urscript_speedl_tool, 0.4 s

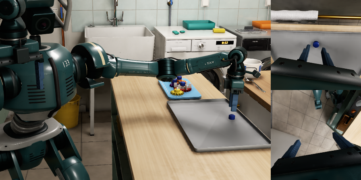R -296 309 914, 0 100 0, 74 0 68, 110. L 392 545 1412, -1 100 0, -7 0 -100, 39. Base. Camera 603, 0 32 95, 100 0 0

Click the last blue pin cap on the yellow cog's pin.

speedl(in_tool([0.000, 0.000, 0.000, 0.00, 0.00, 0.00]), a=5) # right
rq_move(0) # right
speedl(in_tool([0.000, 0.001, 0.004, 0.00, 0.00, 0.00]), a=5) # left
rq_move(165) # left
set_base([0.000, 0.000, 0.000])
